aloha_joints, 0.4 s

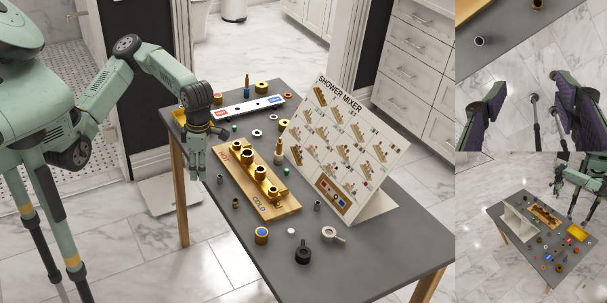R joints -22 111 73 122 63 93 -52, 492 -263 142, -1 0 -100, -78 -62 1, 56. Torso joints 618. Base. Camera -147 -1011 1022, 54 54 -64, 70 -71 0
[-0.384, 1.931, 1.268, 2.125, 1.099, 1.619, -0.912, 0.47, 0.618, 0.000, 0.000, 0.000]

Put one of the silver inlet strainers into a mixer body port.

[-0.439, 1.896, 1.375, 2.020, 1.196, 1.600, -1.366, 0.34, 0.618, 0.000, 0.000, 0.000]
